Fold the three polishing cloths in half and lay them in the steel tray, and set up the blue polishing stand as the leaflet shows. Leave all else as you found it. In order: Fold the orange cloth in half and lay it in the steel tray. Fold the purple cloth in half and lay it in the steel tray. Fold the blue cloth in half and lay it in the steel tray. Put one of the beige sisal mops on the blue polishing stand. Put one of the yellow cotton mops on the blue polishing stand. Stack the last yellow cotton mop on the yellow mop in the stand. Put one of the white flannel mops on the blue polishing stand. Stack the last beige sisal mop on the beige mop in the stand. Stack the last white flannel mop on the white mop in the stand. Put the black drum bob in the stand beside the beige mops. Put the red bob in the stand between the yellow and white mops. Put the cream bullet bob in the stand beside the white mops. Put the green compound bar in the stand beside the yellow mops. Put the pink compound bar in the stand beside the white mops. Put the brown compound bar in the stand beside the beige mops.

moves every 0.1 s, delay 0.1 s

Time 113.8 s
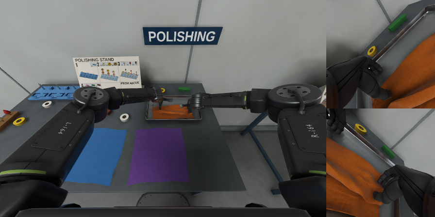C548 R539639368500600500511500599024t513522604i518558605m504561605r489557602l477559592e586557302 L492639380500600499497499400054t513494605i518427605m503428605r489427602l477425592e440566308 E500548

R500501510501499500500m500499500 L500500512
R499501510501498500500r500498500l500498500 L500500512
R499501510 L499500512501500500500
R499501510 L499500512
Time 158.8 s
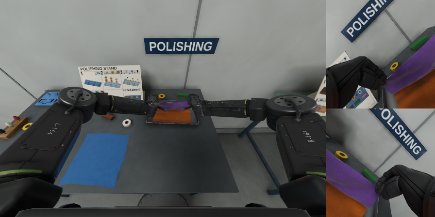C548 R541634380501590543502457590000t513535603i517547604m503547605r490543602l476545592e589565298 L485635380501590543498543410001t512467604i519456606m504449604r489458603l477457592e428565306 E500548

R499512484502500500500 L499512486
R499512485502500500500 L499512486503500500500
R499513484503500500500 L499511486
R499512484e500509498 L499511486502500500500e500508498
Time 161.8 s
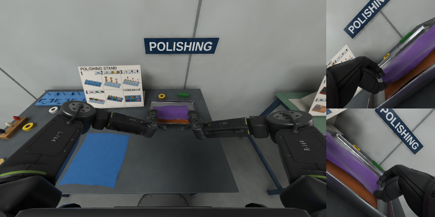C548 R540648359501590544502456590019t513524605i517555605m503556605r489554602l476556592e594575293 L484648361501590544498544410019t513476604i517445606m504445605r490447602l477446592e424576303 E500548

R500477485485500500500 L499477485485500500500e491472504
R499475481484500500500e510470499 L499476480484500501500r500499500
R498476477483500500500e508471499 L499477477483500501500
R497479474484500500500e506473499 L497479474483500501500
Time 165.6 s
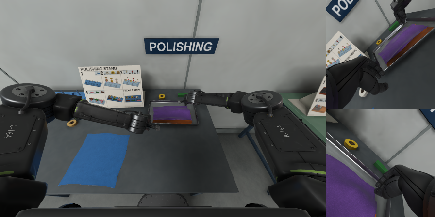C548 R538646390500599511503489599003t512531605i517547606m503547605r489548602l477549592e573567306 L476633331501600500497500400020t513477604i518444605m504444605r489444602l477442592e407556299 E500548

R501520506
R501515500
R500509498
R500506498501500500500
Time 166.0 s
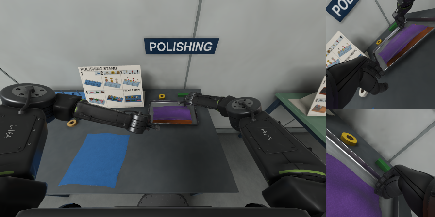C548 R538653394500599511503489599003t512531605i517547606m503547605r489548602l477549592e566574306 L476633331501600500497500400020t513477604i518444605m504444605r489444602l477442592e407556299 E500548

R500504498
R500503498
hold
R500502497
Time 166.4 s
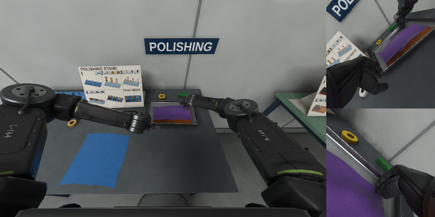C548 R538654394500599512503488599002t512532604i517547606m503547605r489548602l477549592e565576306 L476633331501600500497500400020t513477604i518444605m504444605r489444602l477442592e407556299 E500548

R501502495
R502502493
R502501492t500498500
R503501491t500496501
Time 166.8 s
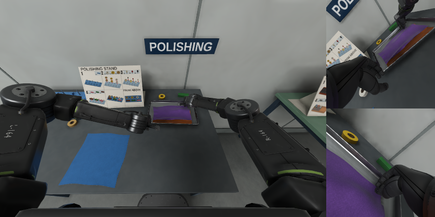C548 R538655393500599512503488599000t513534604i517547606m503547605r489548602l477549592e566576306 L476633331501600500497500400020t513477604i518444605m504444605r489444602l477442592e407556299 E500548

R503501490t500495501
R503501490t500494502
R503501490e507495499
R503501491t499493502
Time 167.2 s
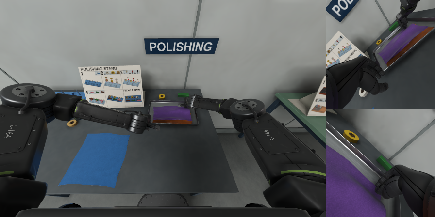C548 R539655391500599512503488599000t513534603i517547606m503547605r489548602l477549592e569575305 L476633331501600500497500400020t513477604i518444605m504444605r489444602l477442592e407556299 E500548

R502501491
R502501492t499493501
R502501494
hold
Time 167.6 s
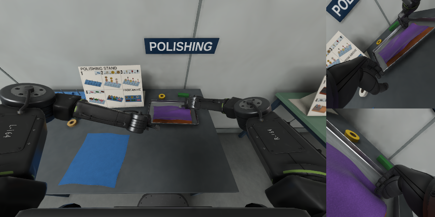C548 R540654389500599513502487599002t513533604i517547606m503547605r489548602l477549592e572573305 L476633331501600500497500400020t513477604i518444605m504444605r489444602l477442592e407556299 E500548

hold
Rt499495502
hold
hold
R501492498
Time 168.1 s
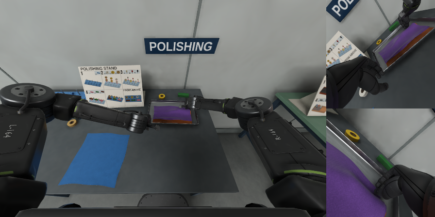C548 R540654388500599512503488599003t513531605i517547606m503547605r489548602l477549592e572572305 L476633331501600500497500400020t513477604i518444605m504444605r489444602l477442592e407556299 E500548

R501482497
R499471488498500500500t500498500
R497465477496500500500t501503499
R495464466494500500500t501504499e526469494
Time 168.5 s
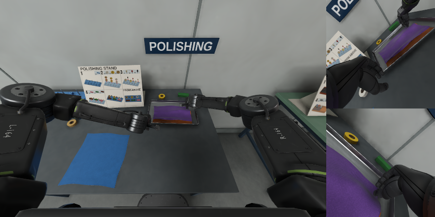C548 R540649387501599512503488599007t512527606i517547606m503547605r489548602l477549592e575569304 L476633331501600500497500400020t513477604i518444605m504444605r489444602l477442592e407556298 E500548

R494467459493500500500e525468492
R494471455493500500500e522472492
R493475454493500501500t500501500
R493482452494500501500
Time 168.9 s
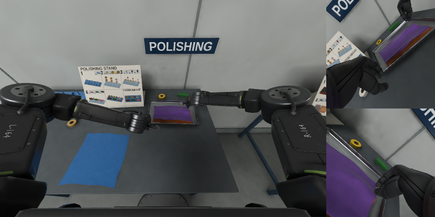C548 R538638375501600506503494600004t513530605i517547606m503547605r489548602l477549592e585558302 L476633331501600500497500400020t513477604i518444605m504444605r489444602l477442592e407556299 E500548

R492488449
R491494447e516494490 Le499500500
R491497447e514497490
R491499447e511500492
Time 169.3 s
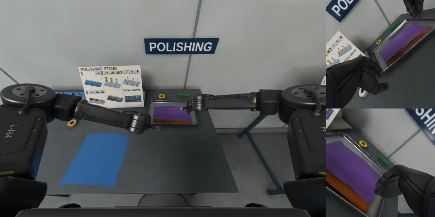C548 R536633358500600501503499600003t513531605i517547606m503547605r489548602l477549592e592555298 L476633331501600500497500400020t513477604i518444605m504444605r489444602l477442592e407556299 E500548

R491500447e510502493
R492500451e509502494
R492500456e505503496
R494500464e503502498
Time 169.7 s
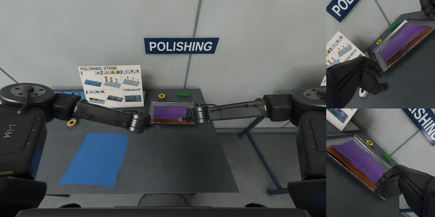C548 R533633341500600501503499600003t513531605i517547606m503547605r489548602l477549592e597554295 L476633331501600500497500400020t513477604i518444605m504444605r489444602l477442592e407556299 E500548

R495500472e501502499
R497500483e500501500
Re499503500
hold
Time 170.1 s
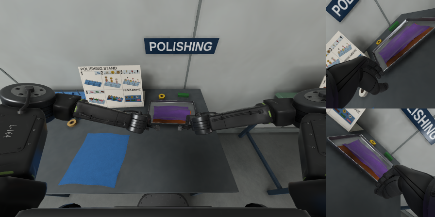C548 R531633331500600501503499600003t513531605i517547606m503547605r489548602l477549592e598555294 L476633332501600500497500400020t513477604i518444605m504444605r489444602l477442592e407556299 E500548

R500500498
hold
R500500500t500498500i500502500m500502500r500502500l500502500
R501501506t500493500i500508500m500508500r500507500l500508500
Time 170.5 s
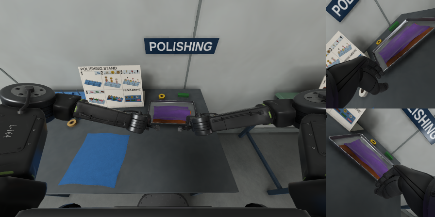C548 R531633330500600500503500600003t513531605i517547606m503547605r489548602l477549592e598555294 L476633331501600500497500400020t513477604i518444605m504444605r489444602l477442592e407556299 E500548

R503503514t500488500i500513500m500511500r500513500l500512500
R505505524t500484500i500516500m500515500r500516500l500512500
R507507532501500500500t500486500i500514500m500513500r500512500l500511500
R508508536m500509500r500508500l500509500e492501506
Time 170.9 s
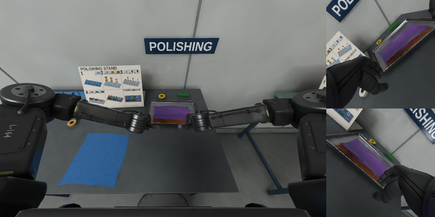C548 R532634336500600500503500600031t513518605i517561606m503561605r489562602l477562592e598556294 L476633332501600500497500400020t513477604i518444605m504444605r489444602l477442592e407556299 E500548

R509509538502500500500e492501506
R509510538m500502500e489502508
R508511537502500500500
R508513536
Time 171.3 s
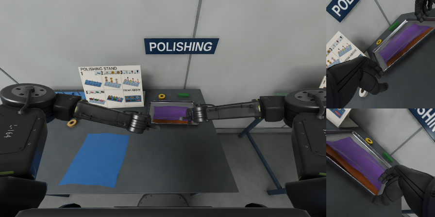C548 R535638349500600501502499600043t513511605i517567605m503567605r489568602l477569592e595556296 L476633331501600500497500400020t513477604i518444605m504444605r489444602l477442592e407556299 E500548

R507515535
R506519529
R504522520
R502521511
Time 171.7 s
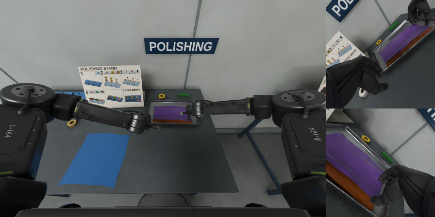C548 R537644361500600502503498600044t513511605i517567605m503568605r489568602l477569592e590560299 L476633331501600500497500400020t513477604i518444605m504444605r489444602l477442592e407556299 E500548

R500518504
R500511500e492506504
Re496502502
hold
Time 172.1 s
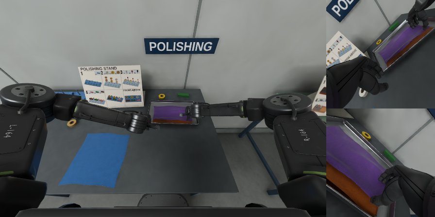C548 R538650363500600502502498600044t513511605i517567605m503568605r489568602l477569592e588564300 L476633331501600500497500400020t513477604i518444605m504444605r489444602l477442592e407556299 E500548

hold
R500503499
R500506499
R500509499
R500508499
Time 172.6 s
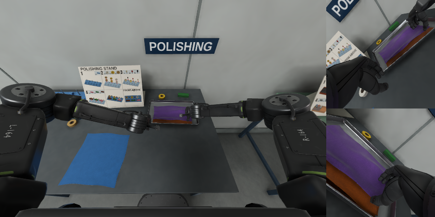C548 R538651363500600502503498600044t513511605i517567605m503568605r489568602l477569592e587565300 L476633331501600500497500400020t513477604i518444605m504444605r489444602l477442592e407556299 E500548

R499505499
hold
hold
R500500499
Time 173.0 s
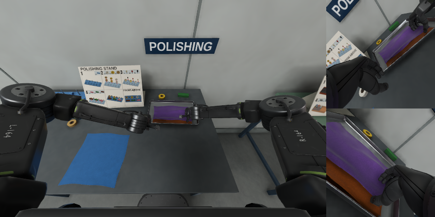C548 R537653363500600502503498600044t513511605i517567605m503568605r489568602l477569592e586566300 L476633331501600500497500400020t513477604i518444605m504444605r489444602l477442592e407556299 E500548

hold
Rt500504500i500497500m500497500r500497500l500499500
R500499497t500506500i500495500m500495500r500495500l500497500
R500499496i500495500m500495500r500495500
R500499495t500504499i500498500m500499500r500494500l500493500
R500499495t500509498i500495499m500497499r500494500l500492500
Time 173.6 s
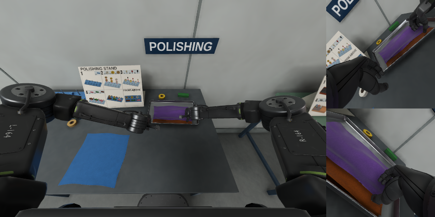C548 R538653362500600502503498600035t513516605i517563606m503563605r489564602l477567592e587566300 L476633331501600500497500400020t513477604i518444605m504444605r489444602l477442592e407556299 E500548

Rt501511498i500494499m500496499r500495500
R500499497t500508498i500495499m500497499
Rt500494501i500503501m500501501r500504500l500504500
hold
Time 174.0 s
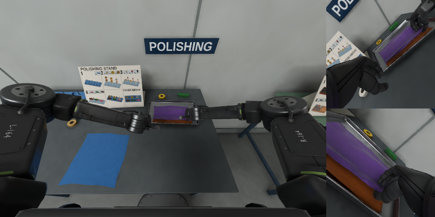C548 R538653361500600502503498600020t513526603i517557605m503560604r489558602l477559592e587566300 L476633331501600500497500400020t513477604i518444605m504444605r489444602l477442592e407556299 E500548

hold
hold
hold
R500499501t500499500
R500499503t500493500i500506500m500506500r500506500l500506500
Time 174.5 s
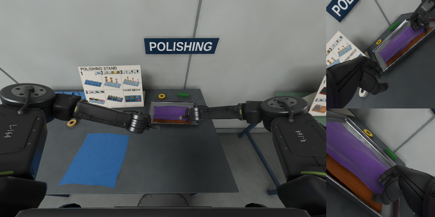C548 R538653361500600502503498600032t513517605i517562606m503562606r489562602l477564592e587566300 L476633331501600500497500400020t513477604i518444605m504444605r489444602l477442592e407556299 E500548

R501500504t500492500i500507500m500507500r500507500l500507500
R501500504l500506499
Rt500497500
hold
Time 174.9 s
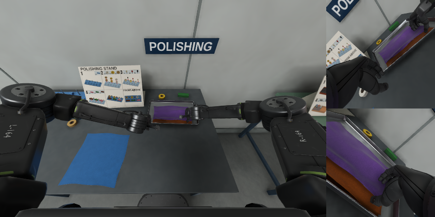C548 R538653363500600502503498600045t513510605i517568606m503568606r489568602l477570592e587567300 L476633331501600500497500400020t513477604i518444605m504444605r489444602l477442592e407556299 E500548

Rl500501500
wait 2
R500501499
R500502499
hold
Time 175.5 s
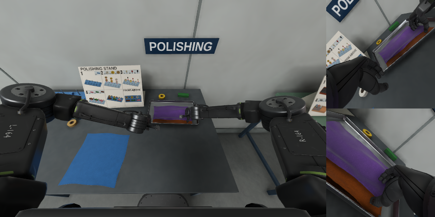C548 R538654363500600502503498600047t513509605i517569606m503569606r489569602l477571592e587567300 L476633331501600500497500400020t513477604i518444605m504444605r489444602l477442592e407556299 E500548

Rm500501500
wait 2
R500500498t500505500i500495500m500495500r500495500l500494500
R500500496
R500500495t500505500m500495500
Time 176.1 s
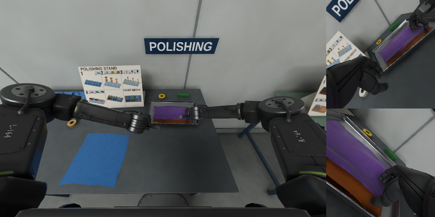C548 R538654363500600502503498600045t513510605i517568606m503568605r489568602l477570592e587567300 L476633331501600500497500400020t513477604i518444605m504444605r489444602l477442592e407556299 E500548

R500500494m500499500r500495500l500495500
Rt500507499i500495499m500498500r500494500l500495500
R499500497499500500500t501512498i500493498m500497499l500495500
Rt501511498i500493499m500496499r500496500l500497500
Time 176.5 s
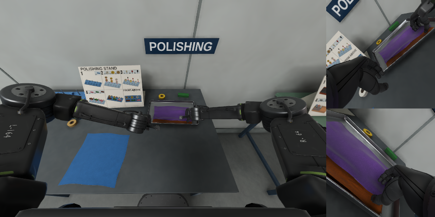C548 R538654362500600502503498600036t513515604i517563606m503564605r489561602l476563592e587567300 L476633331501600500497500400020t513477604i518444605m504444605r489444602l477442592e407556299 E500548

Rt500506499m500496500r500497500l500497500
Rt499500500i500499500r500497500l500497500
Rt499498501i500499500r500497500l501496500
Rt500497501r500497500
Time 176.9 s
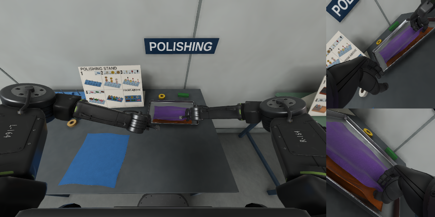C548 R538654362500600502503498600021t513525603i517557605m503560605r489557602l476559592e587567300 L476633331501600500497500400020t513477604i518444605m504444605r489444602l477442592e407556299 E500548

Ri500500501
Rm500499500r500498500l500499500
Rt500499500l500499500
Rl500498500
Rl500499500
R500500501t499496501i500504500m500502501r500505500l499505501
R500500502t499491501i500509500m500507501r500509500l500512501
